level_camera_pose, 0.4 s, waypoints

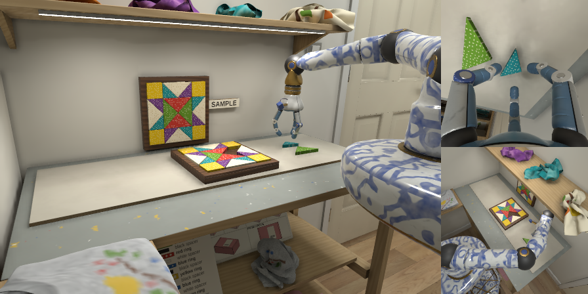R 267 278 1108, -1 100 0, -36 0 93, 51, tips 0 -34 146, 29 16 147, -29 16 147. Base. Camera 339, 0 29 96, 100 -2 0
R567569527499600500464500593051t500500500i500500500m500500500 B500500500

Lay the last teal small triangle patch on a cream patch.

R567570527500600500464500593051m501499500
